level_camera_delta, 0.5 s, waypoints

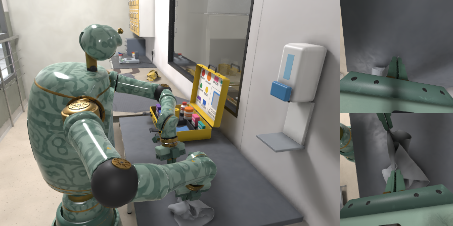R 70 592 682, -13 88 45, 96 -1 29, 3. L 29 601 824, 13 96 -23, 87 0 50, 2. Base. Camera 663, 1 38 93, 100 -3 0

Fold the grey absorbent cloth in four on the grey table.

R500500499499500500503 L500500504501500500498 B500499500
